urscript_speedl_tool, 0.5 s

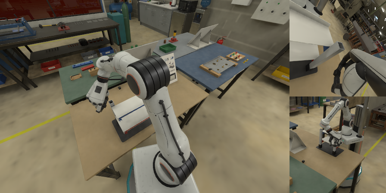R -292 589 411, -20 98 7, -23 2 -97, 9, tips 24 44 154, 26 85 156, 9 64 89, -14 61 80, -31 60 72. Base. Head -11 49. Camera 756, 0 76 65, 100 0 0

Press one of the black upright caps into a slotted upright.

speedl(in_tool([0.005, 0.028, -0.139, 0.16, 0.00, 0.59]), a=5)
rq_move(255)
set_thumb([0.000, 0.000, 0.000])
set_index([0.000, 0.000, 0.000])
set_middle([0.000, 0.000, 0.000])
set_ring([0.000, 0.000, 0.000])
set_little([0.000, 0.000, 0.000])
set_base([0.000, 0.000, 0.000])
set_head([0.00, 0.00])
